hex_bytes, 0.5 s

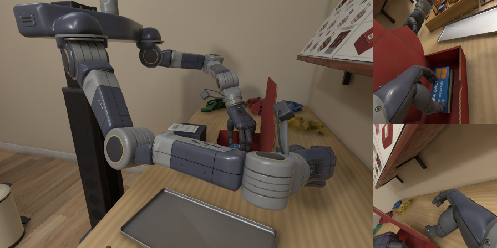R 260 226 433, 16 31 94, 99 0 -17, 59, tips 15 9 125, 24 84 125, 7 84 125, -10 40 66, -21 40 59. L 174 316 649, 0 100 0, -34 1 94, 60, tips 15 -10 124, 24 -85 125, 6 -83 125, -9 -41 66, -21 -39 60. Base. Camera 378, 0 34 94, 100 1 0

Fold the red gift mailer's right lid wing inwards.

8245878F9800800800A9D8098FA7E67F37787F38007787E77FE8047EA7FC7FE7DE8047FE7FF8008008005D3800800800800800800800800800800800800800800800800800800
